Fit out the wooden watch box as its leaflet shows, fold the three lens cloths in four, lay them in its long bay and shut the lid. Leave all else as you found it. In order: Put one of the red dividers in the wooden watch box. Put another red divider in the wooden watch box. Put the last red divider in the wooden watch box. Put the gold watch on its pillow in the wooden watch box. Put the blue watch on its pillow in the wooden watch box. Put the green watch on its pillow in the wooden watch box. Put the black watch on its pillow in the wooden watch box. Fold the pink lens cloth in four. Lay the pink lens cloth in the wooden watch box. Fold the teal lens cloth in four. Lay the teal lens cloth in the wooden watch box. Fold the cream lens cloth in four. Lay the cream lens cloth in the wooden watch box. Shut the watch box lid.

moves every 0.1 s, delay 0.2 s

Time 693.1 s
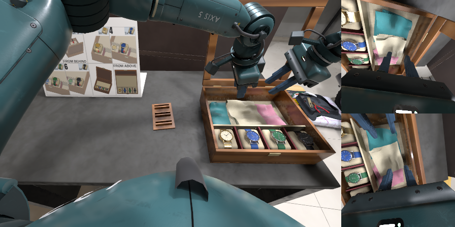C548 R581571345467591525503474597031e628539265 L553573342527594521501477597035e469503307 E506549

R498471503505502496500 L460485486498501503500
R496472504505501496500 L459488485498501503504
R496473505505502496500 L457491484498502503500
R495474505504502495503 L455493484498503503504
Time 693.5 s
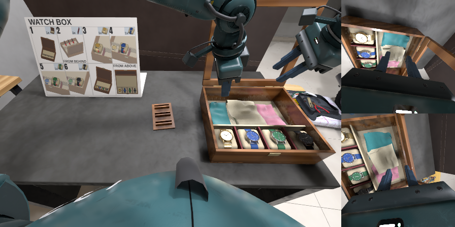C548 R580559345473590534505466594035e628535266 L537566336524595520502479598043e454493305 E506549

R495474506504501495500 L454494485497503503500
R495474506504501496500 L454494485497503503504
R495474506504502496500e494485508 L454494484497503503500
R494474506504502495503e492484510 L454494484497503503504
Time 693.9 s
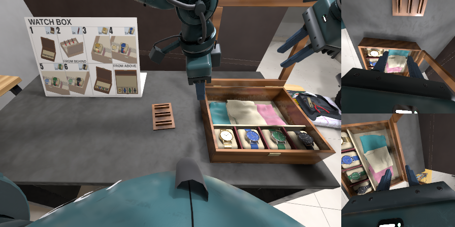C548 R578547347480589540504460592038e626531270 L518562329522596517506482598051e437488302 E506549

R495474506504501495500 L454495484498503503500
R495476507504501496500 L454496485498503503504
R495477507503501496500 L455497485497503504500
R495479508503501496503 L457497486497503504504
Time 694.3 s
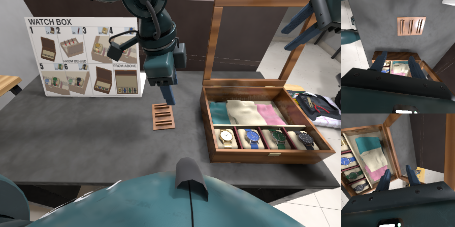C548 R576536350487588546503454589041e623525274 L499560321519597513511485598059e418487296 E506549

R495481508503501497500 L457499486497504503500
R495482508502501497500 L457500486497504503504
R496482509502501497500 L457500486497503504500
R495482509502501497500 L458500486498503504504e469513475
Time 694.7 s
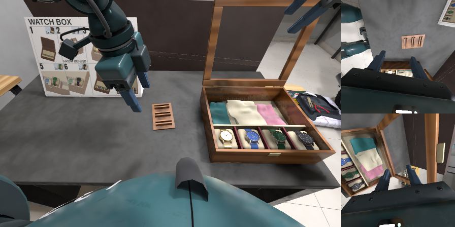C548 R574527353492586550502450587044e618520278 L480559315516598508516489598067e401491288 E506549

R495482508502501497500 L458500485498503504500
R495482508502501497503 L458500486497503504503
R496483508502501498500 L461500487497503503500
R497486507502500498500 L466500489498503503500
